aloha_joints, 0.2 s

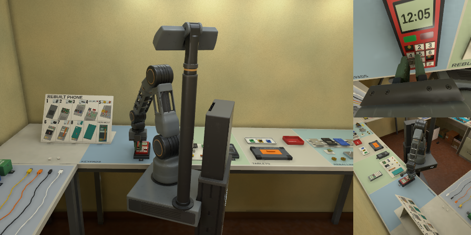R joints 39 9 136 0 35 32, 296 -194 52, 0 0 -100, -95 -32 0, 16. Torso joints 481. Base. Camera -260 1043 735, 25 -90 -35, -96 -28 4
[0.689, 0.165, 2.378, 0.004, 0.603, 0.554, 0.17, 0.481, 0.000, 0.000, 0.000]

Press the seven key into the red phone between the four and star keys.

[0.689, 0.182, 2.381, 0.004, 0.582, 0.553, 0.00, 0.481, 0.000, 0.000, 0.000]
